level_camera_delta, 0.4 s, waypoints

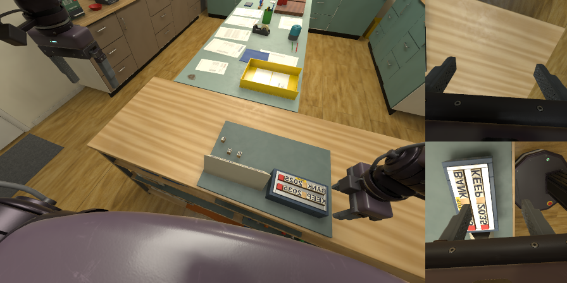R 342 451 107, 0 100 0, -36 0 -93, 70. L -320 264 375, 0 100 0, -98 0 19, 110. Base. Camera 661, 0 83 56, 100 0 0

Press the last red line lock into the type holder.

done
